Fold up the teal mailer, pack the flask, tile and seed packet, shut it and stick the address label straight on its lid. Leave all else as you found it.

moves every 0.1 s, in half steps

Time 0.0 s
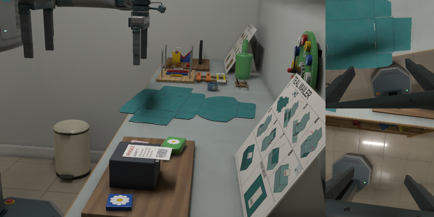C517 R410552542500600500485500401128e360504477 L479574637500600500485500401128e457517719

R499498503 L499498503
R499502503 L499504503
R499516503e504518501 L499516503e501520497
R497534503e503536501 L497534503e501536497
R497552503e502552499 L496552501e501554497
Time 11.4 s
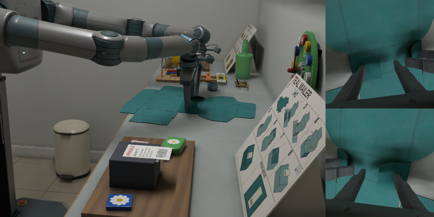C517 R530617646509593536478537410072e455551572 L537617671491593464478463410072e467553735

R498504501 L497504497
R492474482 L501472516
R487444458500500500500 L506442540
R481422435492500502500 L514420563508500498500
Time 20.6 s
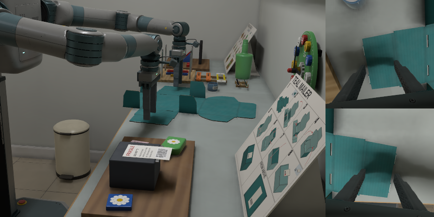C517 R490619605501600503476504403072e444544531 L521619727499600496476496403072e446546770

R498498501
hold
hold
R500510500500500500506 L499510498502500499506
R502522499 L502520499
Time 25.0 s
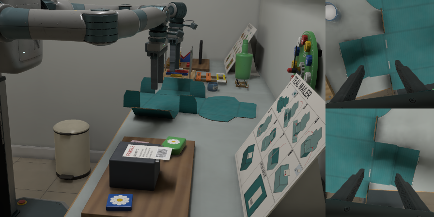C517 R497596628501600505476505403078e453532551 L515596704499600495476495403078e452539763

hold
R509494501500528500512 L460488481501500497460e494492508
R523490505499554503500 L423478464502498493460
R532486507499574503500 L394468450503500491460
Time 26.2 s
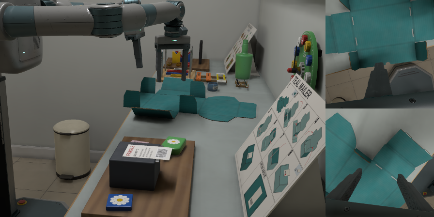C517 R511591632500600502403501478090e455528566 L475590679515599497476501403000e453535763

R538488507499584503500 L422532395497500490500
R538492507499582503500 L424534394497500490500
R542502506499582503500 L427536395497500490500
R551524503498574501500 L432538400497500490500
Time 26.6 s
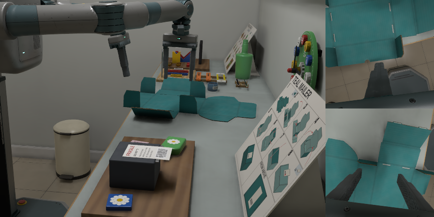C517 R518590633498600501404498527090e456527575 L462596661521598496476501403000e464539746

R560548498498562501500 L439544406495500491500
R553574494498540501500 L458554429
R537588492 L483562453497500497500e511546455
R517592495 L500566475
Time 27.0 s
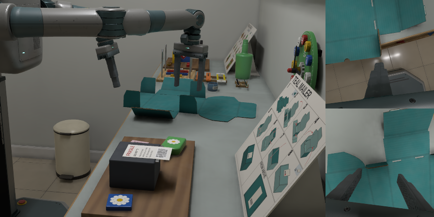C517 R527601633497600501415497553090e456533588 L455605648525597494477500403000e469547730

R505584496 L508560487499502498500
R499556496 L508542493
R495528497 L503520497
R496506499
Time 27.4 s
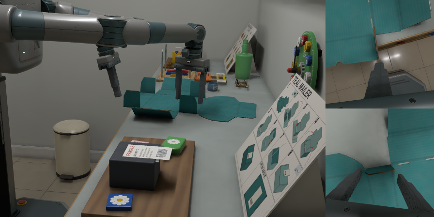C517 R529612633498600500415498553090e456539590 L457613646525597494476500403000e469552729

hold
hold
hold
R488498502 L510498497
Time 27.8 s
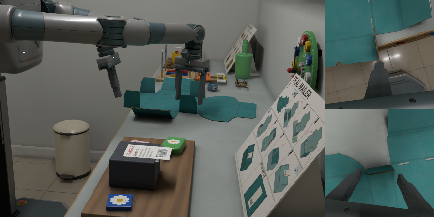C517 R528612633498600500415498553090e456539590 L457613647525597494476500403000e469552729

R478496505 L519498494500498500500
R475488506 L523490493
R474480504 L521480493
R470470505 L525470492
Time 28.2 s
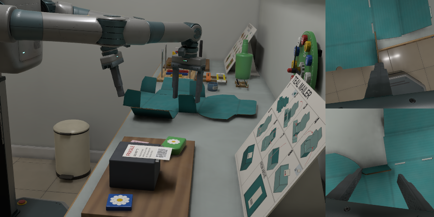C517 R525611634498600500415498553090e456538585 L460611646525597494476500403000e469551730

R464464505 L530464490
R455464510 L539464490
R449468510 L548466487
R442474514501500502500 L554474485
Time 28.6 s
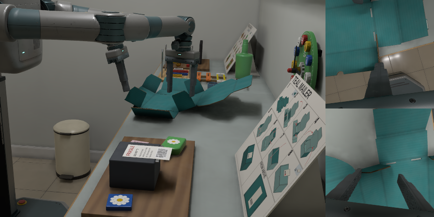C517 R519605635499600500415500553091e456535578 L467606644524597494476500403000e469546730

R439482513 L558480484
R435490514 L560488483
R435498514 L558496486
R435506514 L543500489
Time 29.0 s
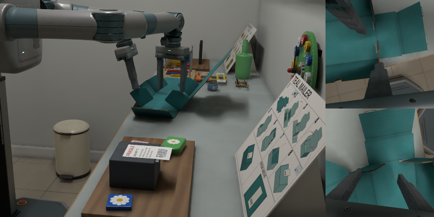C517 R509602638500600500415501553090e456533572 L476603642525597494476500403000e470544729

R439512513 L521500500
R444518514 L495480525498500492500
R447522513 L483458558498500486500
R457522510 L499444595
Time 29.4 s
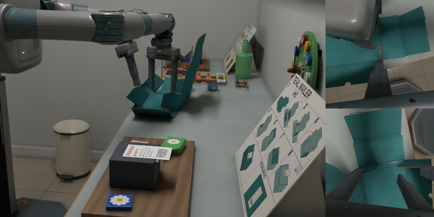C517 R501604640500600500415500553090e456534568 L476599647529595493476500403000e469542733

R468518506 L521448625499500496500
R482514504 L539466647502500508500
L542484659504500513500
L541494661506500525500
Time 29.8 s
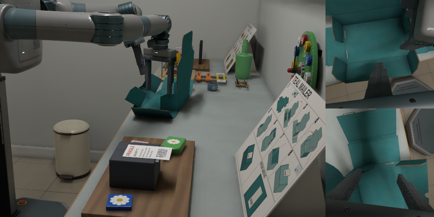C517 R498605640500600500415500553090e456535567 L481594669527596493476500403000e457538757

L537500662509500535500
R497506499 L536512659511500541500
Re501510504 L534524647510500539500e453498551
L522522602509500527500
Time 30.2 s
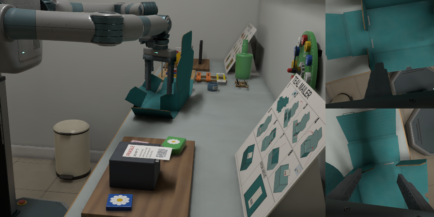C517 R498605640500600500415500553089e456535567 L489596699503600499476499403000e445537772

L511512553
L502502514503500503500
hold
hold
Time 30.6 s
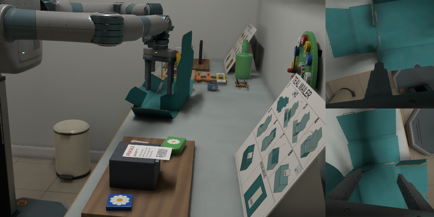C517 R498605640499600500415500553089e456535567 L490597703500600500476500403000e444537774

L497498499
L496504499
L494512500
L494518500
L496518499
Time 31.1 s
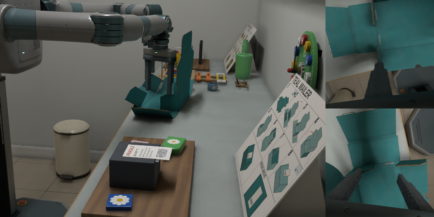C517 R498605640499600500415500553089e456535567 L489599703500600500476500403000e443537774

L507512496
L529504491
L546502487
L558504484
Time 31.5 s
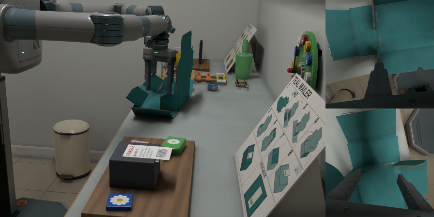C517 R498605640499600500415500553090e456535567 L493600702500600500476500403000e445538772

L560512483
L560518483
L558524484
L554528485
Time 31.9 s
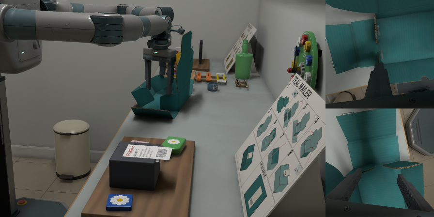C517 R498605640499600500415500553089e456535567 L502601700500600500476500403000e450539766

L550532486
L546536485
R499504498502494506500 L536534488
R500502494504488511500 L521526493
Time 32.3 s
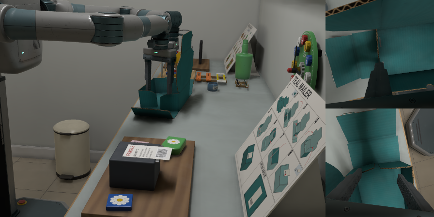C517 R498605640499600500415499552089e456535567 L511605697500600500476500403000e455541760

R499502490506476513500
R494504487505466509500
R493508485504460505500
R493510485503460501500
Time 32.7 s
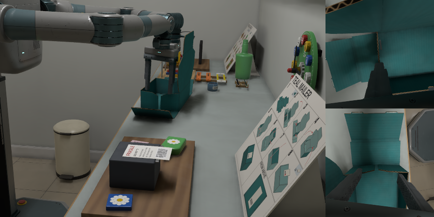C517 R498604638495600501408495538089e456535566 L513607697500600500476500403000e455542760

R494512487501466497500
R495518491499478492500
R496518495499490490500
R497516499
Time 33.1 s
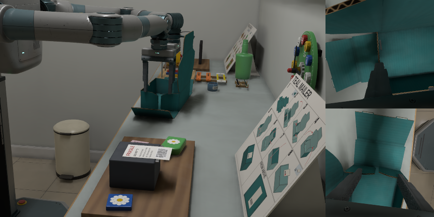C517 R497605637500600500403500524089e455535563 L513607697500600500476500403000e455542760

hold
hold
hold
L495462525493500490500
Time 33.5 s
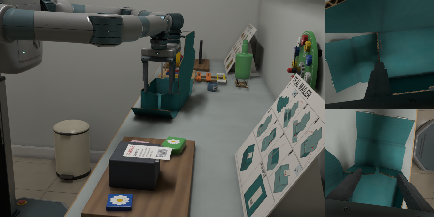C517 R497605637500600500403500524089e455535563 L513607697500600500476500403000e455542760

L499430555487498479500
L515434598483498472500e418474598
L530470627480498471500
L544506643481498473500
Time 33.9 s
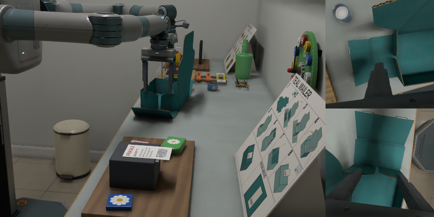C517 R497605637500600500403500524090e455535563 L516599714516598490477494403000e443538774

L549524646483498472500
L548542625486500475500
L545562595489500480500
L541582550494500487500
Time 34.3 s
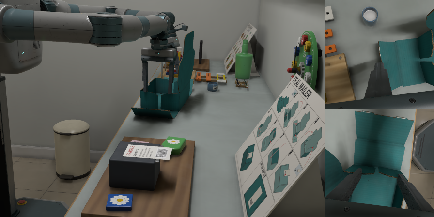C517 R497605637500600500403500524090e455535563 L524607734528594481476488404000e429542785

L535588512
L516548472
L498500442501500502500
L484478417504500511500
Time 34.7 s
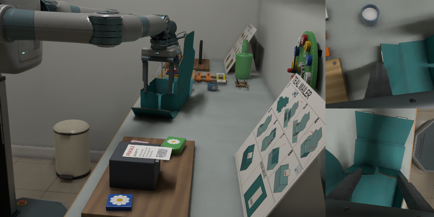C517 R497605637500600500403500524090e455535563 L527614731530594481476488404000e431546783

L476484405505502523500e565492448
L479490414498504528500
L485482440487504525500
L487472460476504522500
